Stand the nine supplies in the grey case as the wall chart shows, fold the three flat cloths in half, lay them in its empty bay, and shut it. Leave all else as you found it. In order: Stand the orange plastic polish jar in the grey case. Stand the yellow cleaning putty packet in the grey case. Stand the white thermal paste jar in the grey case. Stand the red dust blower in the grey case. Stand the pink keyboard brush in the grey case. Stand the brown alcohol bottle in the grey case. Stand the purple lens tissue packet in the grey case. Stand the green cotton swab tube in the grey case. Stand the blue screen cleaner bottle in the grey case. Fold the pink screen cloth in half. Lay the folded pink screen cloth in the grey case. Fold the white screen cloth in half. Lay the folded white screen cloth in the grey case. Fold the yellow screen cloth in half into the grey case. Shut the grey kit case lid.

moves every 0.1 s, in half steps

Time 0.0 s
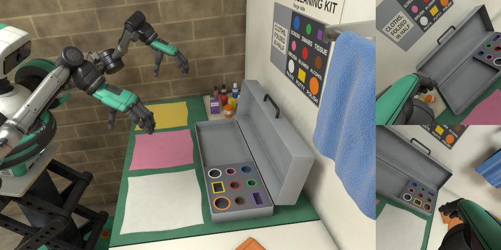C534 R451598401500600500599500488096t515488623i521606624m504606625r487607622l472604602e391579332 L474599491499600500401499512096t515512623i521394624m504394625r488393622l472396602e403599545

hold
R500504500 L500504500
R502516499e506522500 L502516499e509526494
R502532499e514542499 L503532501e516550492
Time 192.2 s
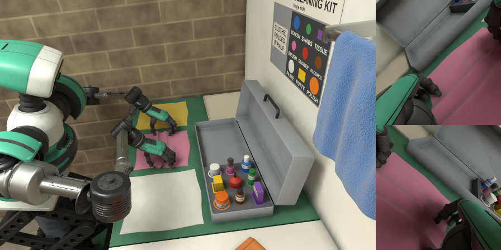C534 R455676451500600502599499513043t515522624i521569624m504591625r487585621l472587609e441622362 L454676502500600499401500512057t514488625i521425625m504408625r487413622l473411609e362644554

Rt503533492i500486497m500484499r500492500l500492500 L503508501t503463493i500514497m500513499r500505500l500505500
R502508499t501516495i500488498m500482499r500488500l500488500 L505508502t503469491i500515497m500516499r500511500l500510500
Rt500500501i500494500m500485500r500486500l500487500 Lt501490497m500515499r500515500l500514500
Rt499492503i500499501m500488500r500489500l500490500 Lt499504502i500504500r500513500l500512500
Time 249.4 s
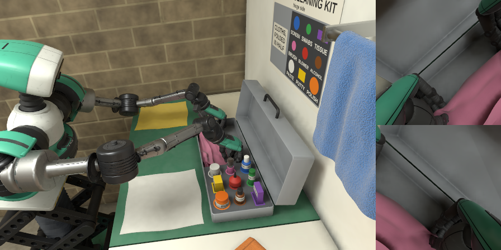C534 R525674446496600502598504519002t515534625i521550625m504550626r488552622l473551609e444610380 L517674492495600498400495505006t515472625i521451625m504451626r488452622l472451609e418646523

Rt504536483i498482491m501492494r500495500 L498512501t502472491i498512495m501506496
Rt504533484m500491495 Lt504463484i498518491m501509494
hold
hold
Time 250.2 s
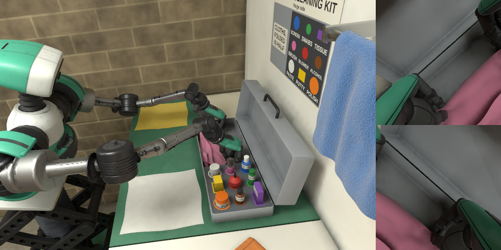C534 R525674446496600502598504519000t515537624i521550625m502551625r488547622l473549609e444610380 L517674492495600497400495505000t516466624i521451625m505452626r488453622l472451609e418646523

hold
R499512498
Lt503465484
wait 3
R501506497 L501506502
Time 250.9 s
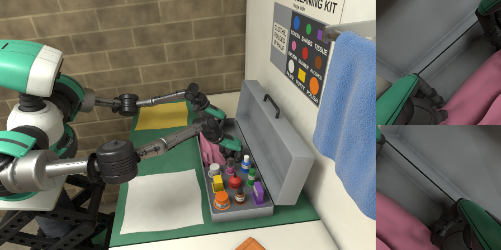C534 R525674446496600502598504519000t515537624i521550625m502551625r488547622l473549609e444610380 L517674492495600497400495505000t517465624i522451625m503453626r488453622l472451609e418646523

R499500498498500501500 L501500502500500500500
R499490498 L503490501
R499480498499500498500 L501480502501500497500
R497468499500500496500t503529487i498482492m503491496 L501466502500500494500
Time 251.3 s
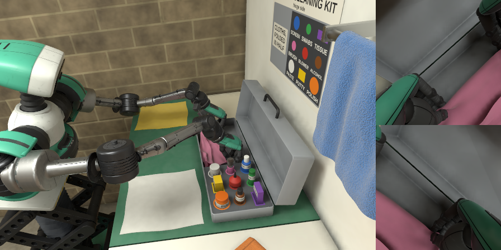C534 R525672446496600502598504519000t515540623i522551626m502549624r488547622l472549609e444609379 L517672492496600498400496505000t517465624i522450626m502453626r488453622l472451609e418645523

R496462500502500493500t503523490i498484493m502494497 L501462502500500494500
R495460498503500490500t502516494i499488495m501496498 L501460502499500492500
R496462495503500490500t502514496i501489496m501496499 L503462501500500489500
R494464496502500488500t502514495 L503462503499498487500
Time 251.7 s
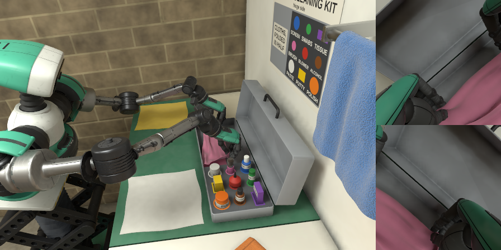C534 R524664445502600503598497519000t516539624i522552626m504550625r488547622l472549609e444604375 L518664493502600497400502505000t517465624i522450626m502453626r488453622l472451609e418644525

R495462498502500488500 L505462502499500487500
R495462498502500488500t500515494i498488495m500495497 L503462503499500487500
R495462498503500490500 L503462501499500487500
R494468496503500490500 L503466501500500489500
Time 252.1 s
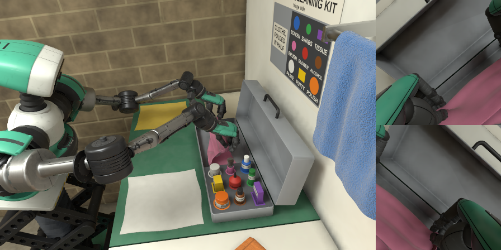C534 R523656445511599504598489519000t516539624i522551626m504550625r488547622l472549609e443600371 L519656493511599497401511505000t517465624i522450626m502453626r488453622l472451609e417643526

R496472495503500490500t500517494i497487495m500495498 L503472501501500491500
R497480497502500493500 L503478501500500494500
R499484498t501520492i498485494m501494497 L501484502
R499492498499500498500t502524490i499483493m501493497 L501492504499500498500
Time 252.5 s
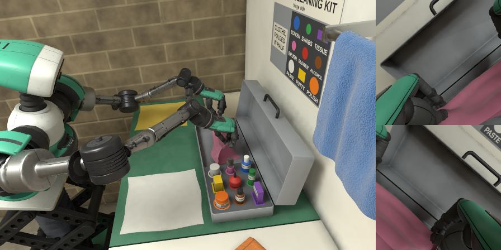C534 R523652445516599506597483519000t516539624i521551626m503549625r488547622l472549609e442597368 L520652493516599497401516505000t517465624i522450626m502453626r488453622l472451609e417643527

Rt503527488i498482492m501492496
Rt503530485i497480491m501491495
Rt503533483i497478490m502491495
Rm502491495
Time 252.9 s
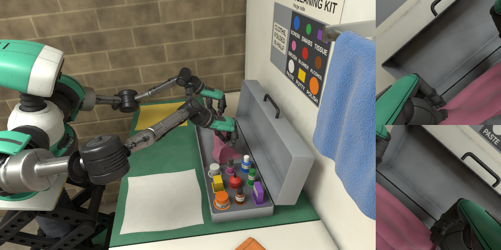C534 R523651445516598506597483519000t516540624i521550626m503549625r488547622l472549609e442597368 L520651493516599496401516505000t517465624i522450626m502453626r488453622l472451609e417643527

hold
hold
hold
R500494500 L498492501501498497500
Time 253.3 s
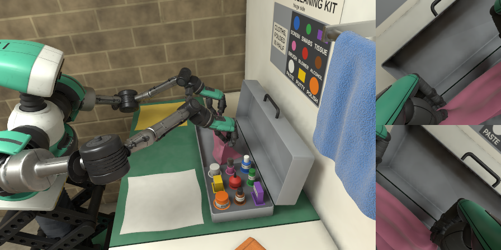C534 R523651445516598506597483519000t516540624i521551626m503548625r488547622l472549609e442597368 L520651493516599496401516505000t517465624i522450626m502453626r488453622l472451609e417643527

R502486499501500497500 L501484502500498496500
R502474499502500495500 L501474502500500494500
R503466501502500493500 L501464502500500494500
R503456503501502491500 L501454502501500491500
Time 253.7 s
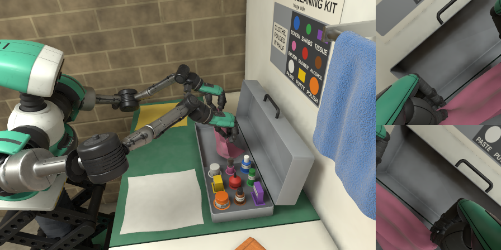C534 R524645445520598507596479519000t516540624i521551626m503548625r488547622l472549609e442596367 L520645493521598497402521504000t517465624i522450626m502453626r488453622l472451609e417642527

R503450503501502491500 L503450501500498489500
R505448502503500490500t503530486i497480491 L505448502500498489500
R509448501503500490500t502522491i498485494m502494497 L507448502498500490500
R511448500503500490500t501516494i498488495m502496498 L509448501498500490500
